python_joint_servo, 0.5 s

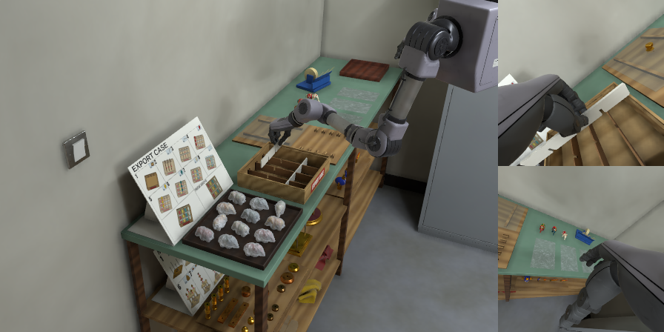R joints -47 140 122 8 -28 133, 508 -297 345, 0 0 -100, 100 0 0, 96, tips 15 -12 123, 26 105 124, 5 106 125, -16 106 122, -40 102 103. L joints 2 12 92 -10 -54 33, 516 400 136, 13 5 -99, -89 -43 -14, 0, tips 15 -40 123, 21 -53 125, 5 -52 125, -12 -43 55, -28 -40 51. Torso joints 670. Base. Camera -890 1474 1081, 71 -47 -51, -55 -83 0
right.servo_j([-0.827, 2.449, 2.123, 0.142, -0.481, 2.323])
right.gripper.move(0.096)
right.move_thumb(0.015, -0.012, 0.123)
right.move_index(0.026, 0.105, 0.124)
right.move_middle(0.005, 0.106, 0.125)
right.move_ring(-0.016, 0.106, 0.122)
right.move_little(-0.040, 0.102, 0.103)
left.servo_j([0.034, 0.210, 1.612, -0.174, -0.950, 0.571])
left.gripper.move(0.000)
left.move_thumb(0.015, -0.040, 0.123)
left.move_index(0.021, -0.053, 0.125)
left.move_middle(0.005, -0.052, 0.125)
left.move_ring(-0.012, -0.043, 0.055)
left.move_little(-0.028, -0.040, 0.051)
torso.move(0.670)
base.move(0.000, 0.000, 0.000)

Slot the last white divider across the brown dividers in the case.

right.servo_j([-0.827, 2.444, 2.123, 0.135, -0.481, 2.327])
left.servo_j([0.035, 0.207, 1.611, -0.181, -0.952, 0.571])
left.move_thumb(0.021, -0.077, 0.100)
left.move_index(0.019, -0.032, 0.114)
left.move_middle(0.005, -0.032, 0.112)
left.move_ring(-0.012, -0.042, 0.056)
left.move_little(-0.027, -0.040, 0.051)
base.move(0.000, -0.002, -0.002)
